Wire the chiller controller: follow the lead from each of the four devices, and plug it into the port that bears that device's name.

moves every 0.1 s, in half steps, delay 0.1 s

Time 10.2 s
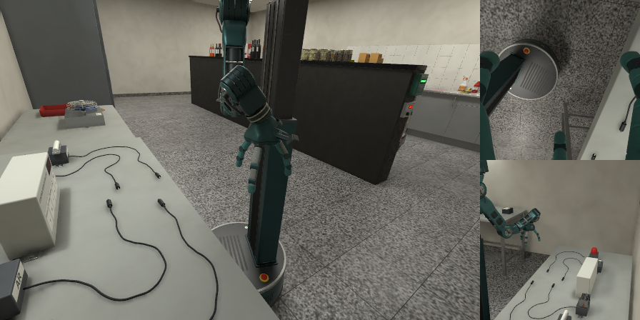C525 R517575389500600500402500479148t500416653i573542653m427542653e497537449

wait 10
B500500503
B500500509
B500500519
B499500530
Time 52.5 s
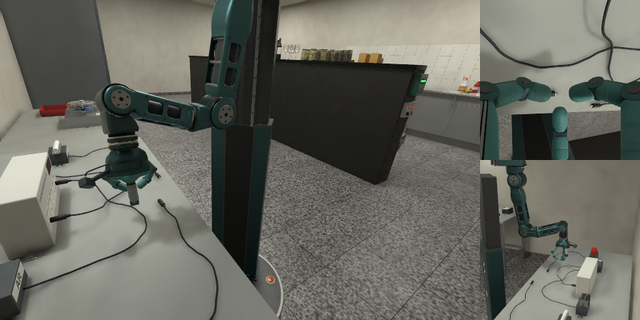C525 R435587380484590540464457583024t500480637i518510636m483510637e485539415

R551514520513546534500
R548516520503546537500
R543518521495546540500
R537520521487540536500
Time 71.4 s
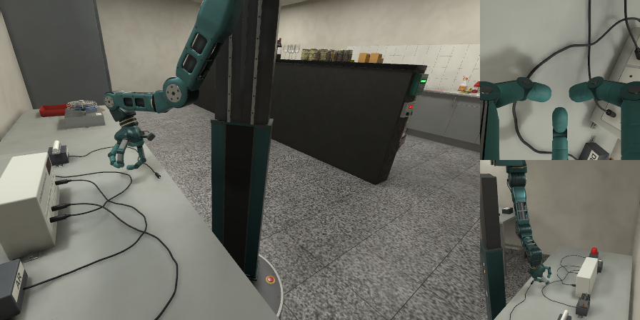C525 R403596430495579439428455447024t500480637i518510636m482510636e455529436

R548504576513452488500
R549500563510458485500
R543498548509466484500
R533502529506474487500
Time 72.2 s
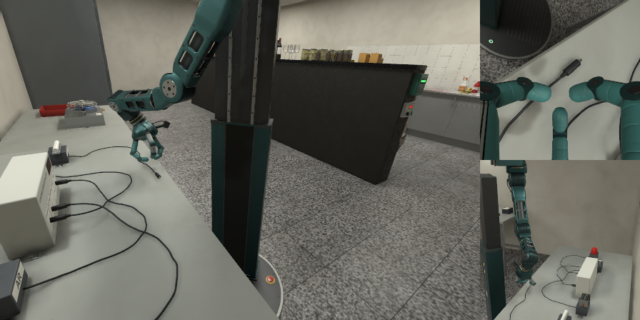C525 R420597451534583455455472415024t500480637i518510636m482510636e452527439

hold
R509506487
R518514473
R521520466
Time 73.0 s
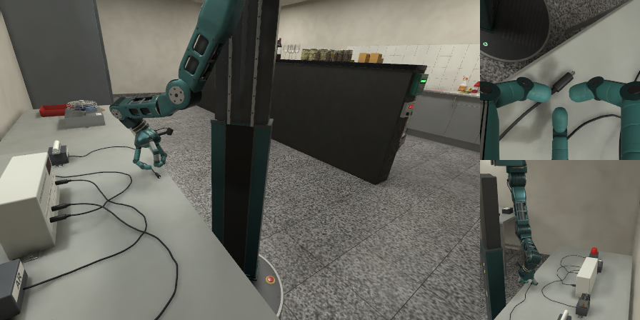C525 R425602443534583455456472415024t500480637i518510636m482510636e458531435

R505522494
R501518496
R500514497
hold
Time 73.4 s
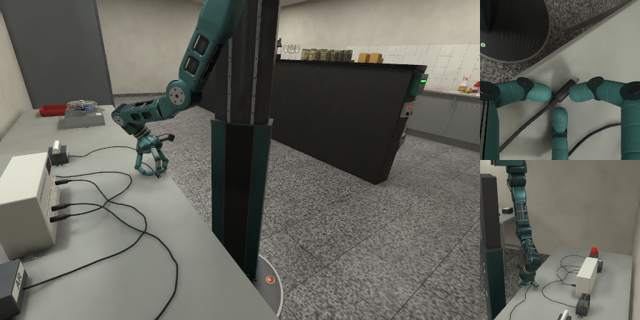C525 R426607442534583455456472415024t500480637i518510636m483510636e458531435

hold
Rt500503500i498499500m501499501
Rt500506500i496498500m503498501
hold
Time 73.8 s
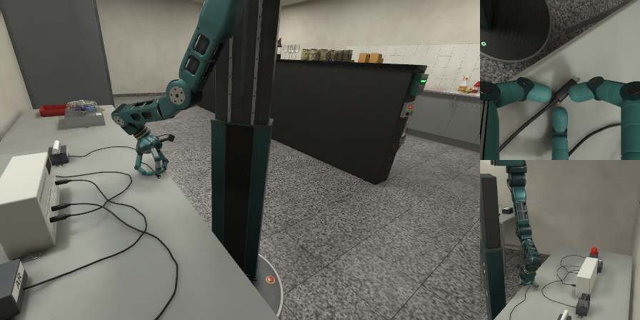C525 R426607442533583456456472415021t500482636i517510636m484509636e458531434

R503508500t500504500i496498500m503498501
Rt500504500i496498500m503498501
Ri496498500m503498500
Rt500504500i498499500m504498500
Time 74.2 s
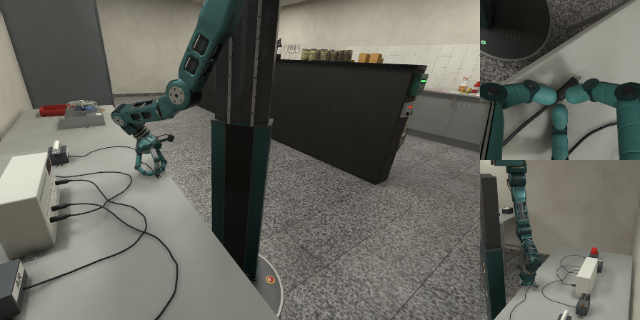C525 R426607442533583455456472415012t500487636i513508636m487507636e458530435

Rt500499500i501500500m504498500
Rm501499501
Rt500502498i497498498m502499498
R507504498t500504498i495497497m502499497
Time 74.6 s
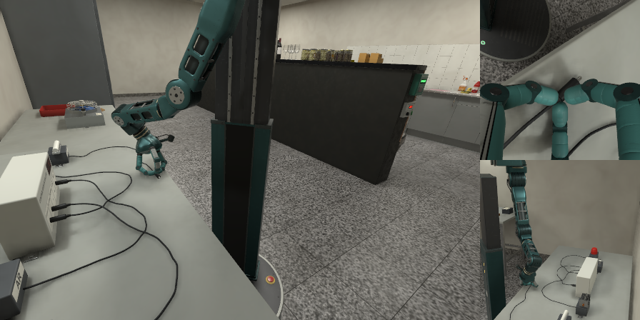C525 R426607442533583455456471415009t500488636i513508636m490506636e458530435

R507498498
R506490500i497498499m503498497
R501480498t500503498m505497497
R500472500t500504498i497498499
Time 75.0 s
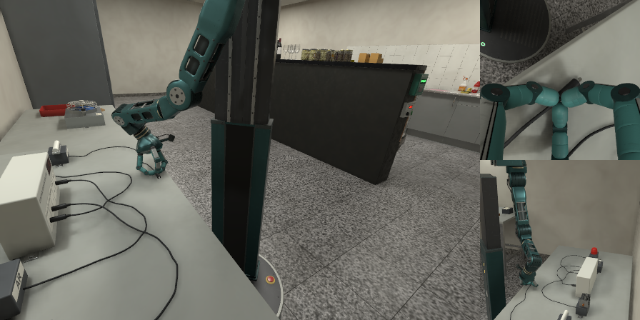C525 R426607442533583455456472415005t500490636i509505633m490506635e459531434

R500470500
R500474500
R501484498t500504498i498499500m506497497
hold
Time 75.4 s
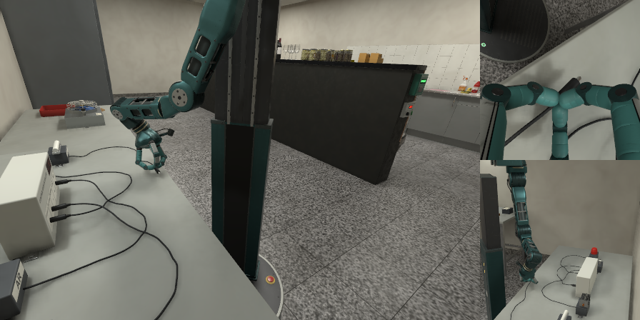C525 R426601442533583455456472415003t500490636i507504633m490506636e460532434

hold
hold
Rt500505497i498499499m506496496
hold
R499500502
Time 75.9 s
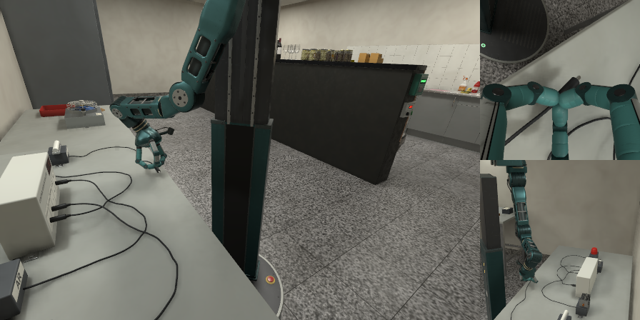C525 R426600442534583455456472415002t500490637i506504633m490506636e461532434

hold
R500500503
hold
hold
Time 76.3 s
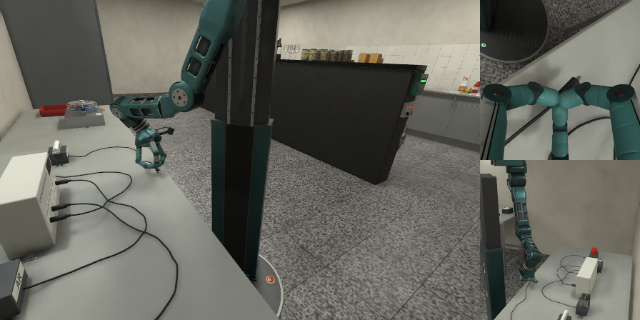C525 R426600442534583455456472415002t500490637i506504633m490506637e460532434

hold
R490494494502504507500t500508494i494497496m510494492
R478488489501508514500t500512491i490494492m515491487
R464490477500518518500i489494492
R455494467497528521500i490494492
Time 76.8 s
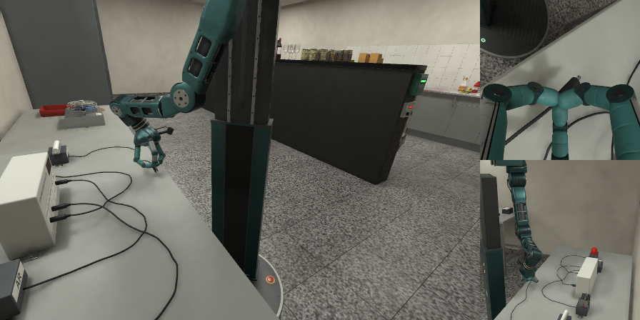C525 R424599441528585455455470416001t500491637i506503633m491505636e462532433

R448496456495536522500t500513491m515491487
R445498450492542522500
R445496448490546518500t500514490i489493490m517490485
R448494450487548515500t500515488i487492488m519489483
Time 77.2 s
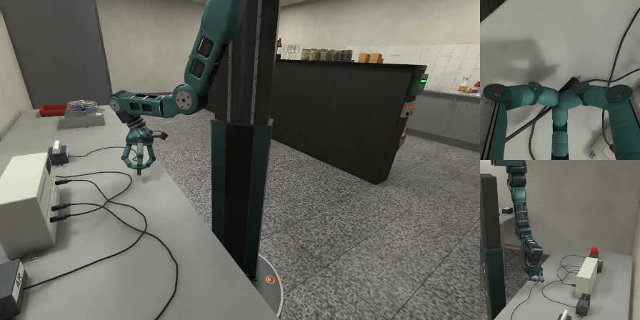C525 R412598432502586448441460430001t500491637i505503633m491505637e464533432

R451492453485550511500t500517487i485491486m520488481
R454492453484552507500t500518486i484491485m521488479
R455492454483552501500
R458492456480554499500
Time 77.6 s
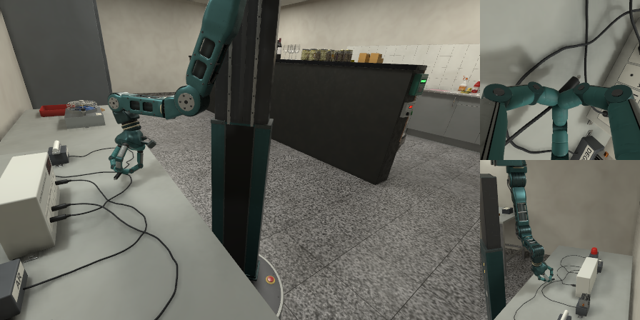C525 R401597421476579444424449460001t500491637i505503634m491505637e465534430

R461492459478554495500
R466494460479552490500
R467494461478550486500
R472496462476550482500t500515489i487493489m518490484
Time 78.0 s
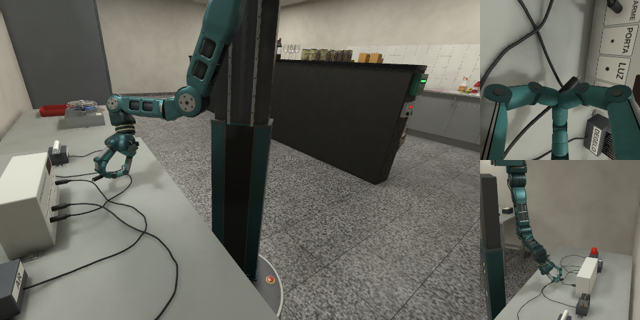C525 R392595412457573447414449499000t500491637i505503634m491505637e466534429

R474500462477548478500t500514490i489494491m516491486
R477502462477546475500
R479504466478540476500
R481506470481532479500t500515489i488493489m517490484
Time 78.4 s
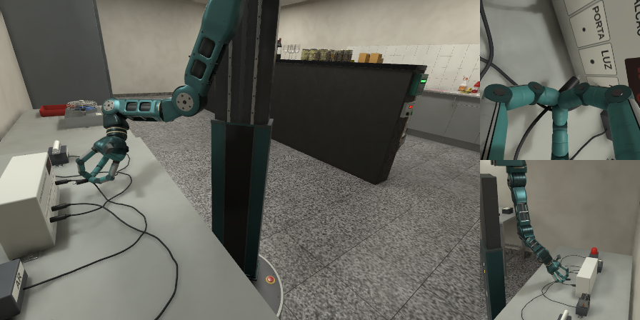C525 R386595404450572451414466538000t500491637i505503634m491505637e463534428

R481508476489522485500t500514489i489493490m517490485
R482508482492512491500
R489506488
R495502496498502499500
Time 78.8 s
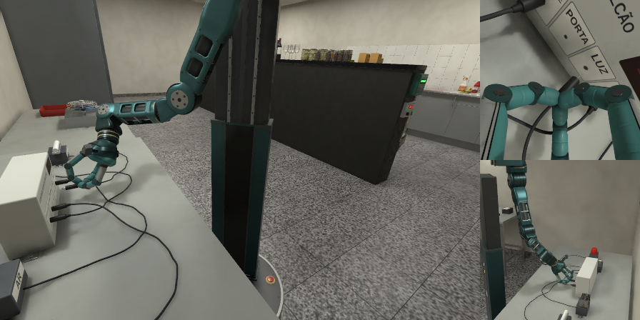C525 R382596398451573453419482556000t500491637i505503634m491505638e458531427

hold
hold
hold
hold
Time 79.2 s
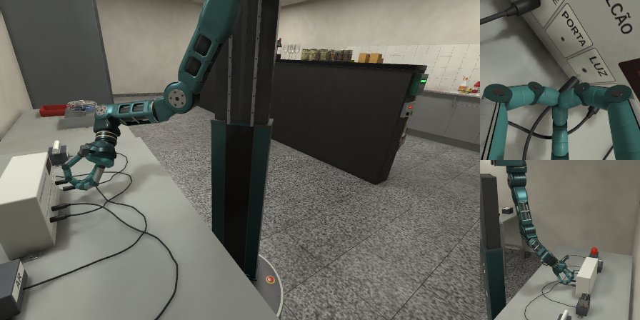C525 R382597398451573453419482556000t500491637i505503634m491505638e458531427

hold
hold
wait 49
R498498499
R496498499501498498500
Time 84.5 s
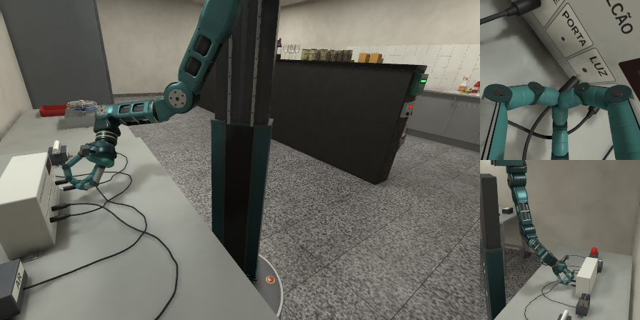C525 R382597398451573453419482556000t500491637i505503634m491505638e458531427

R494498498503498497500
R494500498
R493500496
R494500495
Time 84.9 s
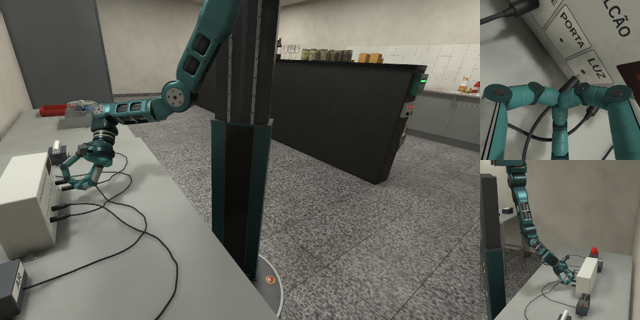C525 R381596397452574453419483555000t500491637i505503634m491505638e456531427

R494500495
R491500495
R491498495
R492498493
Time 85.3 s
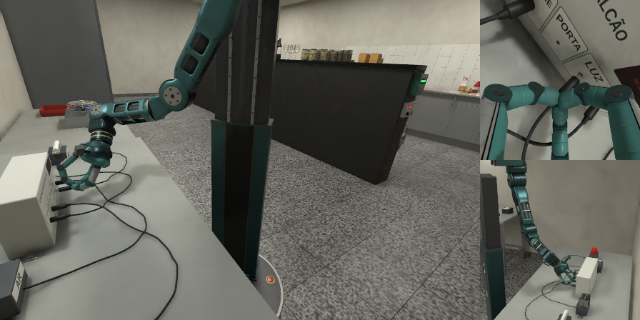C525 R379597396452574453419483555000t500491637i505503634m491505638e455530427

R488498492t500515489i488493489m517490484
R485498490t500516488i486492487m519489482
R484498489t500518486i484491485m521488479
R479496487t500518485i483490484m522487478
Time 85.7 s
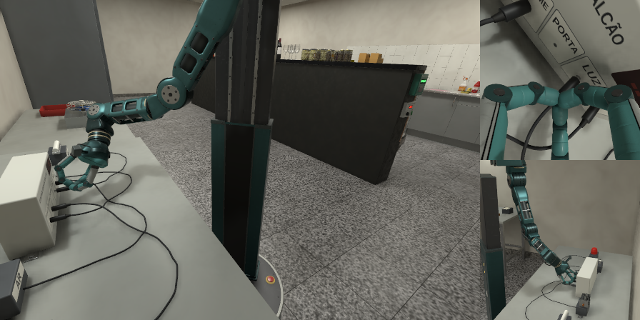C525 R378597396453575453418483555000t500491637i505503634m491505638e453529427

R476494485
R473494482
hold
R479496487
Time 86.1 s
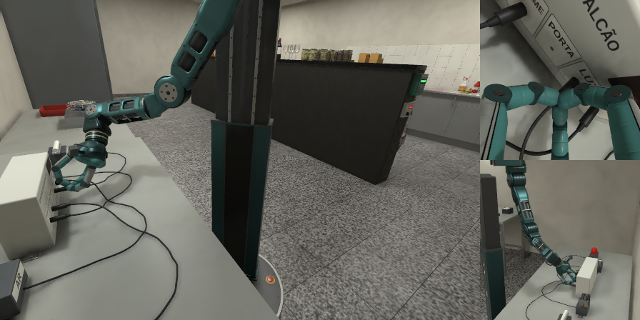C525 R377596395453575454418484555000t500491637i505503634m491505637e451528426

hold
hold
R487496491
R493498496
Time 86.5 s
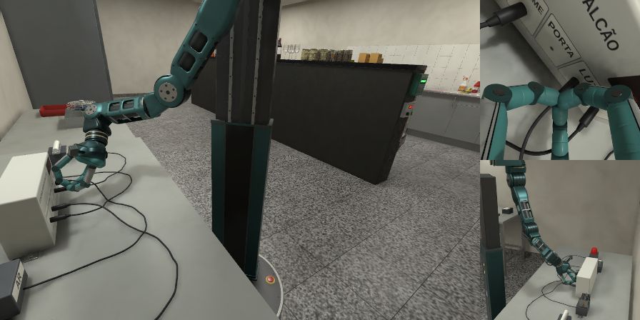C525 R377596395453575454418483555000t500491637i505503634m491505638e451527426

R498500499
R504500501
R506500502
Rt500519485
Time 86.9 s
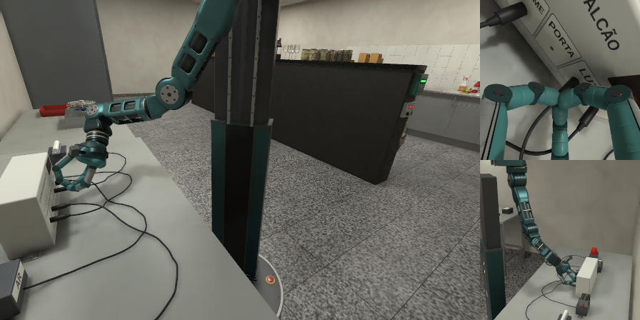C525 R377596395452574453419482555000t500491638i505503634m491505638e453529426

hold
Ri483490483
hold
Rt500513489i489494489m516491484
Rt500501495i500500497m504498493
Rt500493499i509505502m495503498
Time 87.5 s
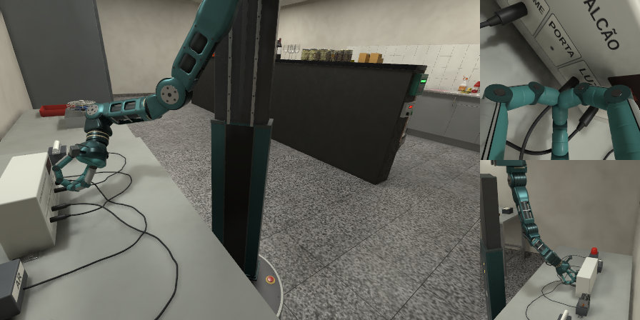C525 R377596395452574453419482555000t500491638i505503635m491505638e453529427

Rt500492499i510506502m493504499
Rt500491500m493504500
Rt500496500m496502501
Rt500499500
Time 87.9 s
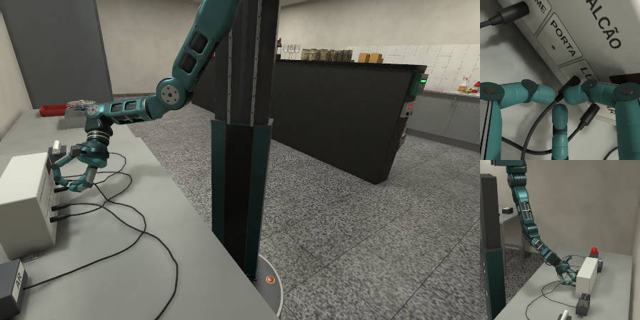C525 R378596395452574453419482555016t500483636i513508636m486508636e453529427

R502500501
R510496506t500501500
R520490514t500498500i503501500m497501500
R527480518497500503500t500492500i507504500m493504500
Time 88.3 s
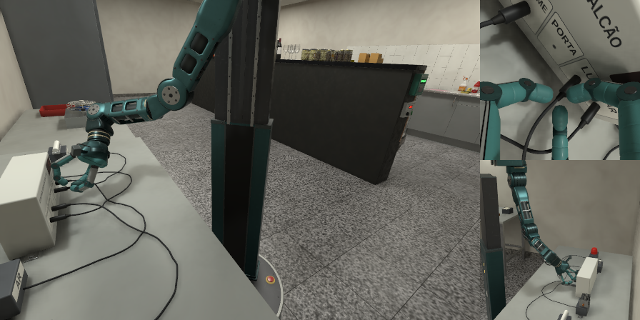C525 R379596396452575453419483555019t500482636i515509636m485509636e455530427

R531470519493500508500i507504500m493504500
R542456525486502517500t500494500
R549446532479502524500
R555444534477500530500
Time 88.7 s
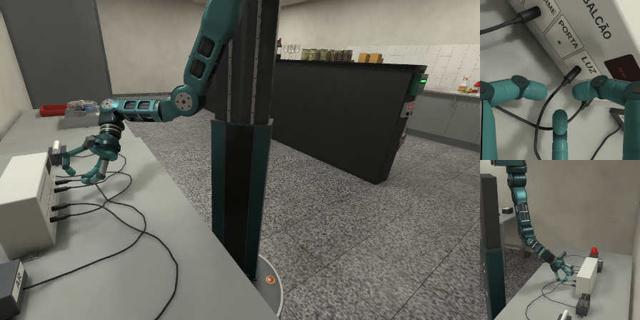C525 R387588401446567449421480557034t500474636i522513636m478513636e470536429

R554444533479500534500
R546450529484500531500
R539456525488500524500
R530464520491498516500
